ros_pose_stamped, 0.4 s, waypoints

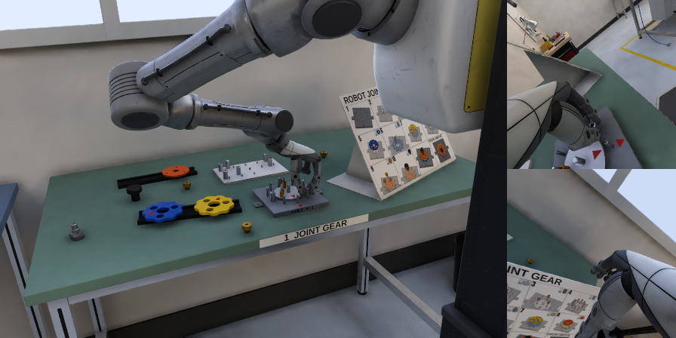R 560 -359 353, 0 0 -100, 100 0 0, 104, tips 9 -10 133, 25 112 135, 7 113 135, -11 113 131. L 454 89 44, -1 -5 -100, 0 100 -5, 5, tips 17 -39 134, 26 -61 135, 7 -59 134, -12 -47 60. Base. Camera -458 552 514, 88 -30 -37, -35 -94 -5
right_pose: {position: {x: 0.5595, y: -0.3590, z: 0.3534}, orientation: {x: -0.707, y: -0.707, z: 0.001, w: 0.001}}
right_gripper: {position: 0.1037}
right_thumb: {thumb_x: 0.0088, thumb_y: -0.0100, thumb_z: 0.1331}
right_index: {index_x: 0.0249, index_y: 0.1123, index_z: 0.1349}
right_middle: {middle_x: 0.0065, middle_y: 0.1127, middle_z: 0.1353}
right_ring: {ring_x: -0.0114, ring_y: 0.1131, ring_z: 0.1313}
left_pose: {position: {x: 0.4541, y: 0.0888, z: 0.0439}, orientation: {x: 0.002, y: -1.000, z: 0.027, w: 0.003}}
left_gripper: {position: 0.0047}
left_thumb: {thumb_x: 0.0166, thumb_y: -0.0389, thumb_z: 0.1340}
left_index: {index_x: 0.0260, index_y: -0.0609, index_z: 0.1354}
left_middle: {middle_x: 0.0070, middle_y: -0.0587, middle_z: 0.1344}
left_ring: {ring_x: -0.0116, ring_y: -0.0470, ring_z: 0.0600}
base: {forward: 0.0000, left: 0.0000, turn_left: 0.000}

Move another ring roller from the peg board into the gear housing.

right_pose: {position: {x: 0.5595, y: -0.3590, z: 0.3534}, orientation: {x: -0.707, y: -0.707, z: 0.000, w: 0.001}}
right_thumb: {thumb_x: 0.0088, thumb_y: -0.0099, thumb_z: 0.1331}
right_index: {index_x: 0.0249, index_y: 0.1122, index_z: 0.1349}
right_ring: {ring_x: -0.0114, ring_y: 0.1131, ring_z: 0.1314}
left_pose: {position: {x: 0.4539, y: 0.0886, z: 0.0385}, orientation: {x: 0.002, y: -1.000, z: 0.027, w: 0.003}}
left_gripper: {position: 0.0086}
left_thumb: {thumb_x: 0.0164, thumb_y: -0.0365, thumb_z: 0.1341}
left_index: {index_x: 0.0259, index_y: -0.0630, index_z: 0.1355}
left_middle: {middle_x: 0.0069, middle_y: -0.0605, middle_z: 0.1345}
left_ring: {ring_x: -0.0111, ring_y: -0.0463, ring_z: 0.0603}
base: {forward: -0.0001, left: -0.0001, turn_left: 0.000}
